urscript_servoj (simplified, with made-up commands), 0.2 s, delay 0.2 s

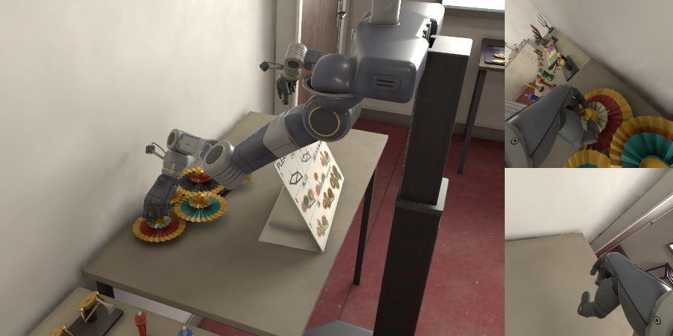R joints 86 59 -85 101 26 -86 67, 438 -480 1000, -1 1 -100, 53 -85 -1, 22, tips 17 21 106, 17 73 107, 7 43 74, -10 40 66, -21 39 60. L joints -2 55 -65 35 19 -92 120, 587 152 849, -1 0 -100, -13 -99 1, 12, tips 18 -28 107, 18 -67 108, 6 -43 74, -10 -40 66, -22 -39 60. Torso joints 684. Base. Camera -148 1166 1735, 34 -79 -50, -92 -40 0
right: servoj([1.4981, 1.0295, -1.4813, 1.7674, 0.4606, -1.5030, 1.1721])
right: rq_move(196)
right: set_thumb([0.017, 0.021, 0.106])
right: set_index([0.017, 0.073, 0.107])
right: set_middle([0.007, 0.043, 0.074])
right: set_ring([-0.010, 0.040, 0.066])
right: set_little([-0.021, 0.039, 0.060])
left: servoj([-0.0302, 0.9669, -1.1365, 0.6052, 0.3250, -1.6127, 2.0984])
left: rq_move(223)
left: set_thumb([0.018, -0.028, 0.107])
left: set_index([0.018, -0.067, 0.108])
left: set_middle([0.006, -0.043, 0.074])
left: set_ring([-0.010, -0.040, 0.066])
left: set_little([-0.022, -0.039, 0.060])
set_torso([0.684])
set_base([0.000, 0.000, 0.0000])

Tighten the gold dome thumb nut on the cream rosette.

right: servoj([1.4995, 1.0290, -1.4822, 1.7695, 0.4597, -1.5034, 1.1727])
right: set_middle([0.007, 0.044, 0.073])
left: servoj([0.0492, 0.9336, -1.2030, 0.7313, 0.2944, -1.5816, 2.0144])
left: rq_move(255)
left: set_thumb([0.017, -0.034, 0.104])
left: set_index([0.019, -0.060, 0.105])
left: set_middle([0.006, -0.043, 0.069])
left: set_ring([-0.010, -0.040, 0.061])
left: set_little([-0.020, -0.040, 0.056])
set_base([0.000, 0.000, 0.0003])
